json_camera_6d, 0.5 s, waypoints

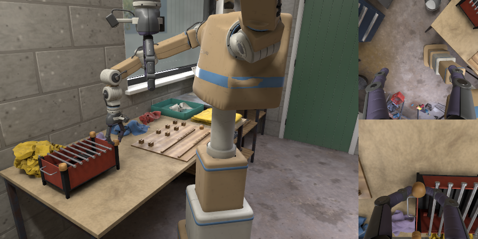R -301 104 1239, -1 95 32, -56 26 -79, 22, tips 0 -19 144, 0 20 145. L -70 -97 603, -1 94 34, -16 -33 93, 126, tips 0 75 146, 0 -74 147. Base. Camera 672, 1 -94 -34
{"right": {"position": [-0.301, 0.104, 1.239], "rotation": [0.829, 0.190, -0.526, -0.559, 0.262, -0.786], "gripper": 0.022, "thumb": [0.000, -0.019, 0.144], "index": [0.000, 0.020, 0.145]}, "left": {"position": [-0.070, -0.097, 0.603], "rotation": [-0.986, 0.047, -0.158, -0.164, -0.335, 0.928], "gripper": 0.126, "thumb": [0.000, 0.075, 0.146], "index": [0.000, -0.074, 0.147]}, "base": [0.000, 0.000, 0.000]}

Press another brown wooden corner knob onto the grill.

{"right": {"position": [-0.302, 0.098, 1.237], "rotation": [0.829, 0.190, -0.527, -0.560, 0.264, -0.785], "gripper": 0.009, "thumb": [0.000, -0.011, 0.143], "index": [0.000, 0.006, 0.141]}, "left": {"position": [-0.071, -0.097, 0.604], "rotation": [-0.986, 0.048, -0.157, -0.164, -0.335, 0.928], "gripper": 0.126, "thumb": [0.000, 0.075, 0.146], "index": [0.000, -0.074, 0.147]}, "base": [0.000, 0.000, 0.000]}
